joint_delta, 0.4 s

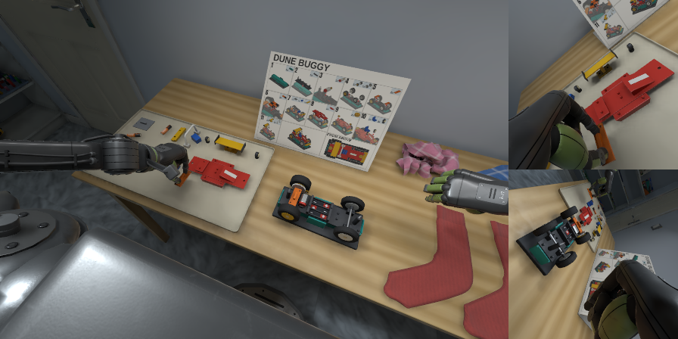R joints 40 68 -45 99 114 -55 -90, 475 -268 160, 43 17 -89, -7 99 15, 0, tips 21 44 80, 17 48 124, 6 43 75, -10 40 66, -22 39 60. L joints 54 94 -90 130 27 -39 69, 347 363 87, 1 -1 -100, -100 0 -1, 13, tips 15 -24 125, 16 -58 126, 7 -45 64, -10 -42 57, -22 -41 52. Torso joints 447. Base. Head 22 55. Camera 88 28 626, 53 22 -82, 38 -93 0

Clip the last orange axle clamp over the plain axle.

Rt500500500i500500500m500500500r500500500l500500500 L506338534572465282591488t501491498i501509497r500500500l501501501 B500500500
